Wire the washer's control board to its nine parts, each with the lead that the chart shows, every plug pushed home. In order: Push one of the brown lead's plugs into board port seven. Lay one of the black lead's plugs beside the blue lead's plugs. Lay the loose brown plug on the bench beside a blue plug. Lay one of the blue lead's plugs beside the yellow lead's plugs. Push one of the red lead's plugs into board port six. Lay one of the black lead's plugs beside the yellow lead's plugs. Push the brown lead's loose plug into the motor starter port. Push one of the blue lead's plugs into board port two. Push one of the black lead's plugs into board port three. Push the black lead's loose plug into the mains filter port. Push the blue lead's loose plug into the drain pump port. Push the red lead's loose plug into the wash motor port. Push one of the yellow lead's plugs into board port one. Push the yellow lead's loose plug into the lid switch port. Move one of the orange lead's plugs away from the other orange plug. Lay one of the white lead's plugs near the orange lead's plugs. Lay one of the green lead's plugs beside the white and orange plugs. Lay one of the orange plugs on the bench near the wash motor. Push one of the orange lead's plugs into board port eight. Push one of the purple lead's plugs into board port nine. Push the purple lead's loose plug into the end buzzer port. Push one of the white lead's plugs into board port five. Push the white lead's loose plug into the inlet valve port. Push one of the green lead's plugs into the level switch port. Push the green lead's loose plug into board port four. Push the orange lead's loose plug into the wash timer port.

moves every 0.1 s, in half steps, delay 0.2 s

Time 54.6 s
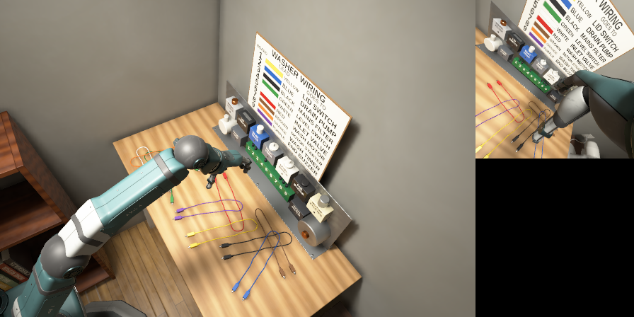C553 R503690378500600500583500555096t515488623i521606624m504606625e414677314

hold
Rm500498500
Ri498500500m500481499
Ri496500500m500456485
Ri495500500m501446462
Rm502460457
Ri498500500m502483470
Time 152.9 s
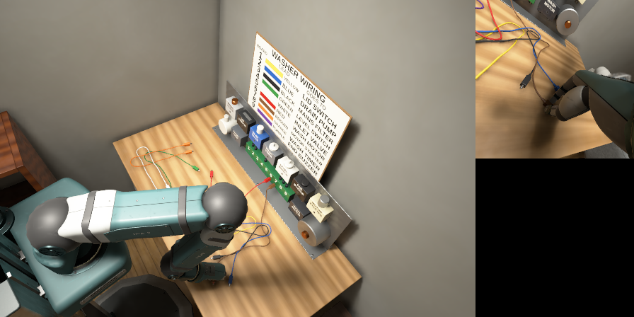C553 R496777331500600498599500511001t516536624i516560625m507544567e500642328

R502502505480470495500
R500502504480470495500t499503499i501496499m500500501
R500502504481470493500
R498502504479470492500
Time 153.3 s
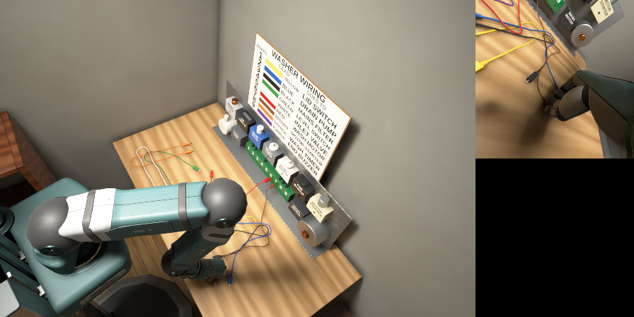C553 R496777332506599484595500532001t516536624i516560625m507544567e500642331

R498502504480470491500
R497502505481472489500
R497502505482472487500
R498502504480472486500
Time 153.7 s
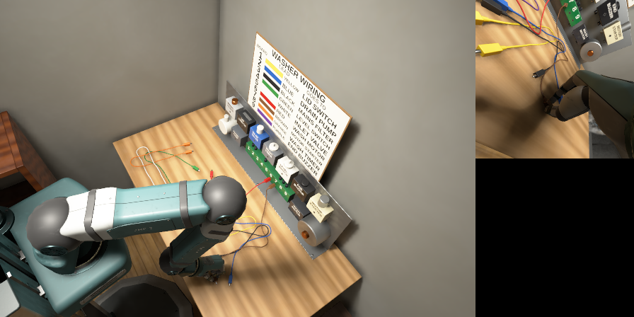C553 R496777332515595473587500550001t516536624i516560625m507544568e500644333

R498504504481472484500t499504499i500495498m500500499
R498504504481474484500i500496499
R496504503482476483500t500503499
R496504503481476480500
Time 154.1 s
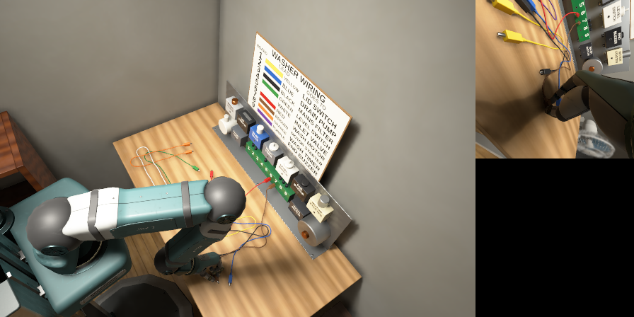C553 R497777332533587464574500568001t515536624i516559625m507544567e500650336

R496504503482476478500
R495504502482478478500t500504499i501495498
R496506500485484480500
R497508501490488484500m500500499
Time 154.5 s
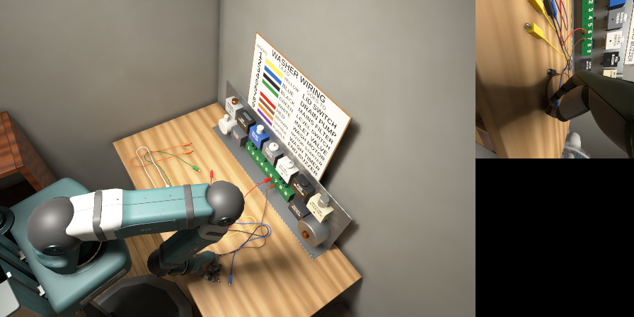C553 R497777333552576460561500579001t515536624i516559625m507544567e499659338

R499508502t501505499
R500506500
R500504500500500500500
hold
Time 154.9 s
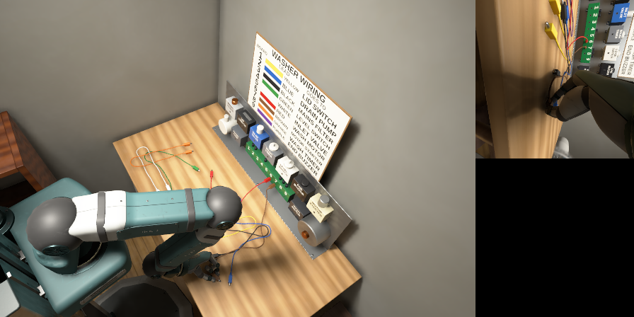C553 R497778333559570459557500582001t514536624i516558624m507544566e499664339

hold
Rt501506498i501494499
Rt502514496i502487496
Rt503522491i504479491m500500499
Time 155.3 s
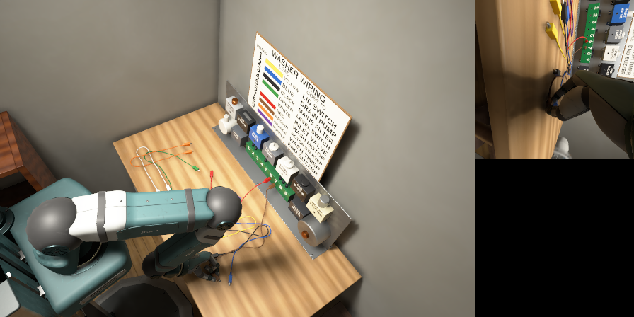C553 R497778333559569459557499582000t515537624i516558624m507544566e499665339

R501500498t503524490i504477490m500500498
R504484497497498501500t504524490m500501498
R507462494492496503500i504476489m500501498
R519440487480492504500t504521492i502479491
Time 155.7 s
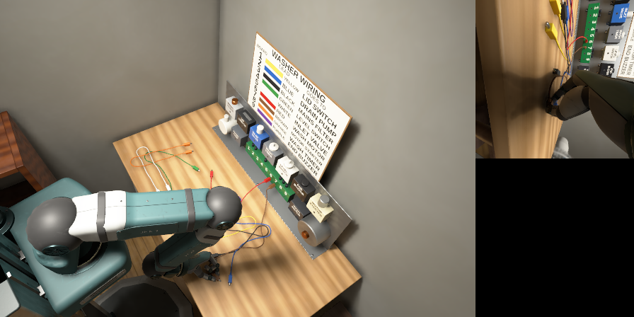C553 R497777333559569459557500582000t514538624i518558625m507544565e499663339

R533426478469486505500t505520492i501480491m500500499
R546418473462482506500
R556418475459478507500t505522491i504479491
R569424484460474510500t505523490i504478490
